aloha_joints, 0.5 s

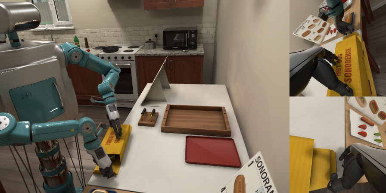R joints 62 -5 -85 60 43 -75 72, 460 70 29, -34 0 -94, 94 -3 -34, 28, tips 16 17 107, 16 77 107, 6 43 74. L joints -11 58 -18 137 25 -60 33, 325 252 86, 1 0 -100, -94 33 -1, 89, tips 16 7 124, 21 -104 125, 4 -90 127. Torso joints 417. Base. Camera 1086 -250 670, -66 63 -41, 71 70 -7
[-0.192, 1.017, -0.317, 2.394, 0.445, -1.044, 0.573, 0.93, 0.016, 0.007, 0.124, 0.021, -0.104, 0.125, 0.004, -0.090, 0.127, 1.084, -0.094, -1.490, 1.049, 0.745, -1.318, 1.248, 0.29, 0.016, 0.017, 0.107, 0.016, 0.077, 0.107, 0.006, 0.043, 0.074, 0.417, 0.000, 0.000, 0.000]

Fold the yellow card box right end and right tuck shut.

[-0.203, 1.027, -0.301, 2.395, 0.452, -1.044, 0.586, 0.65, 0.015, -0.009, 0.124, 0.021, -0.087, 0.126, 0.004, -0.085, 0.126, 1.084, -0.094, -1.491, 1.047, 0.745, -1.316, 1.247, 0.29, 0.016, 0.016, 0.106, 0.016, 0.077, 0.107, 0.007, 0.043, 0.074, 0.417, 0.000, 0.000, 0.000]
